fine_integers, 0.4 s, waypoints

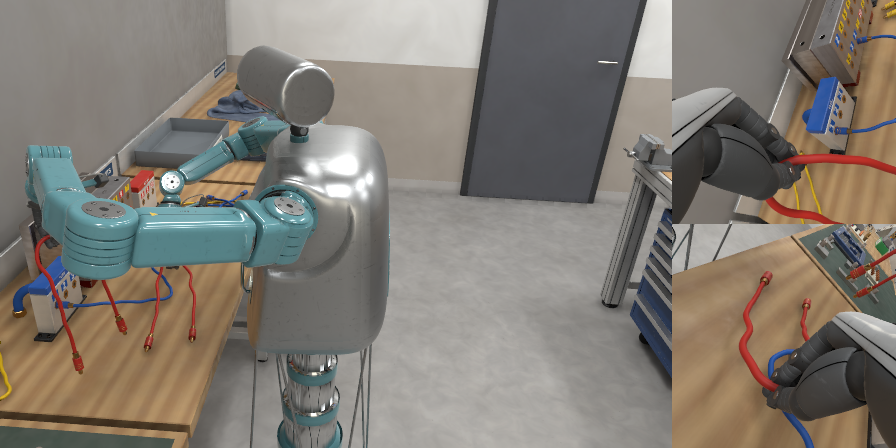R 409 -234 72, 0 0 -100, -8 100 0, 0, tips 13 44 124, 21 48 125, 5 48 124. L 511 139 342, -1 0 -100, -75 66 0, 0, tips 14 -46 122, 22 -50 125, 5 -43 123. Base. Camera -91 1125 919, 4 -89 -45, -100 -6 4
40854,-23414,7225,-1320,31373,-54,0,1325,4424,12368,2148,4772,12474,491,4803,12431,51099,13922,34156,12889,-28599,-40,0,1446,-4575,12224,2157,-5006,12548,459,-4339,12348,0,0,0

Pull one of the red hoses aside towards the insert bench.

37016,-28598,5148,432,31490,-46,0,2022,8206,10078,1767,2292,11048,498,3630,11759,56748,10930,32321,15397,-27371,-71,0,2034,-7892,10241,1794,-2240,10987,526,-3343,11724,0,5,1
